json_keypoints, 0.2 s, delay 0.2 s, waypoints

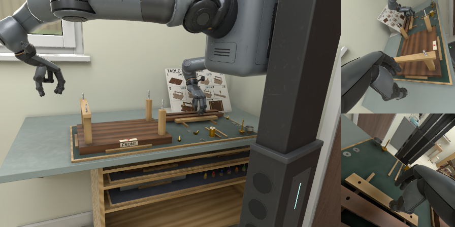R 463 -189 83, 0 0 -100, -97 24 0, 40, tips 17 19 123, 26 75 125, 6 75 125, -13 40 67. L 516 504 238, -1 1 -100, -37 93 1, 45, tips 16 -16 124, 26 -77 125, 6 -77 124, -13 -41 66. Base. Camera -418 670 432, 76 -58 -29, -60 -80 4
{"right": {"points": [463.4, -189.6, 203.2, 492.3, -196.7, 83.1, 434.1, -182.0, 83.3], "thumb": [16.8, 18.5, 123.3], "index": [26.1, 74.9, 124.8], "middle": [5.6, 75.2, 124.9], "ring": [-13.1, 40.3, 67.0]}, "left": {"points": [517.9, 503.4, 358.3, 504.3, 534.2, 238.6, 528.0, 474.0, 238.0], "thumb": [16.4, -16.0, 123.6], "index": [26.3, -77.3, 124.7], "middle": [5.6, -77.0, 124.2], "ring": [-13.1, -40.6, 66.4]}, "base": [0.0, 0.0, 0.000]}

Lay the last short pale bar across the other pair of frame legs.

{"right": {"points": [464.4, -191.1, 193.2, 493.7, -197.9, 73.2, 435.4, -183.1, 73.2], "thumb": [16.5, 18.4, 123.6], "index": [26.2, 75.7, 124.8], "middle": [5.6, 76.1, 124.5], "ring": [-13.1, 40.3, 67.1]}, "left": {"points": [517.0, 502.1, 358.4, 503.4, 533.4, 238.8, 527.1, 472.5, 238.1], "thumb": [16.5, -15.3, 123.7], "index": [26.5, -77.3, 124.7], "middle": [5.6, -77.4, 125.1], "ring": [-13.4, -40.7, 65.8]}}
